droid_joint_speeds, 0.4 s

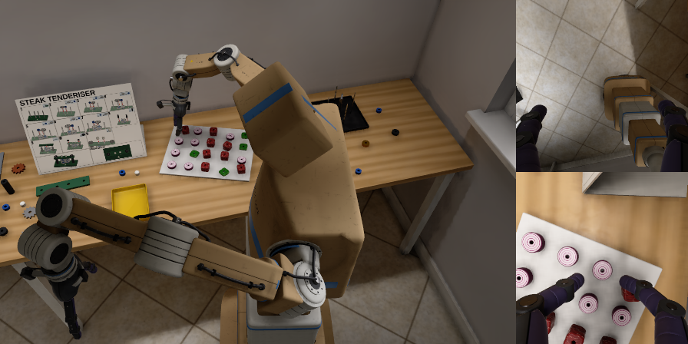R joints 80 64 -108 52 -53 17 162, 410 -606 95, 21 5 -98, 22 -98 0, 41, tips 0 -29 146, 0 28 147. L joints 130 2 -146 49 -84 63 -151, 483 256 422, 0 0 -100, 0 -100 0, 126, tips 0 75 146, 0 -74 147. Torso joints 592. Base. Camera 124 649 1336, -2 -64 -77, -100 2 1

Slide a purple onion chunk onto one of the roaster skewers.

[-0.10, -0.02, 0.06, -0.06, 0.04, 0.02, -0.03, 0.68, 0.000, 0.000, 0.000, 0.000, 0.000, 0.000, 0.00, 0.00, 0.01, 0.00, 0.00, 0.00, 0.00, 0.00, 0.000, 0.000, 0.000, 0.000, 0.000, 0.000, 0.000, 0.000, 0.000, 0.000]
